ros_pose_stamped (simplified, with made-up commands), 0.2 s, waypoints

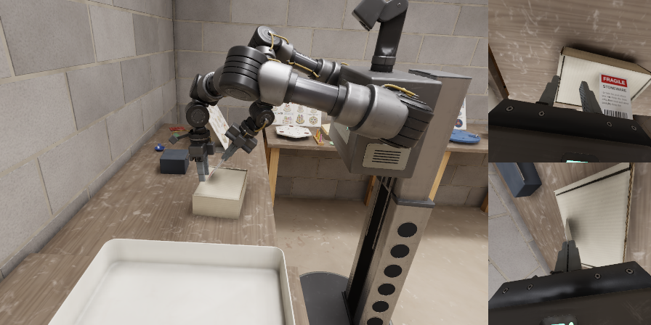R 519 -21 172, 57 -2 -82, -82 2 -57, 0. L 575 89 147, -10 0 -99, -3 -100 0, 40. Base. Camera 378 933 581, 7 -91 -41, -99 -10 5
right_pose: {position: {x: 0.5192, y: -0.0210, z: 0.1719}, orientation: {x: -0.664, y: 0.685, z: -0.217, w: 0.209}}
right_gripper: {position: 0.0003}
left_pose: {position: {x: 0.5747, y: 0.0892, z: 0.1465}, orientation: {x: -0.999, y: 0.016, z: 0.052, w: 0.002}}
left_gripper: {position: 0.0400}
base: {forward: 0.0000, left: 0.0000, turn_left: 0.000}

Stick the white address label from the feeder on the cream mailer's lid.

right_pose: {position: {x: 0.5058, y: -0.0210, z: 0.1597}, orientation: {x: -0.664, y: 0.685, z: -0.217, w: 0.209}}
right_gripper: {position: 0.0000}
left_pose: {position: {x: 0.5746, y: 0.0895, z: 0.1465}, orientation: {x: -0.999, y: 0.016, z: 0.052, w: 0.001}}
base: {forward: 0.0001, left: 0.0000, turn_left: 0.000}
